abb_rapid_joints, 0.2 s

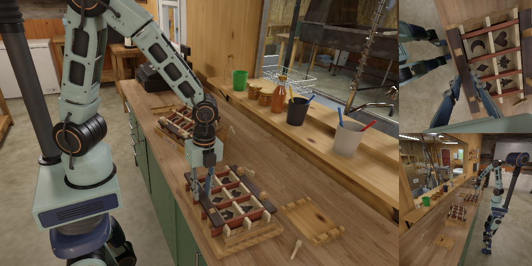R joints 37 12 10 131 -3 37 -114, 335 -161 114, 0 0 -100, 100 -1 0, 28. Torso joints 443. Base. Camera 78 -686 650, 37 79 -49, 91 -41 2
MoveAbsJ [37.1,12.0,10.0,131.0,-3.4,37.3,-113.9], vmax, fine, tool0;
g_MoveTo 28.0;
Set_torso [442.6];
Set_base [0.0,0.0,0.0];

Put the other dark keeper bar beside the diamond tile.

MoveAbsJ [36.8,13.6,9.7,131.6,-3.9,35.1,-113.3], vmax, fine, tool0;
g_MoveTo 18.1;
Set_base [0.0,-0.1,0.0];
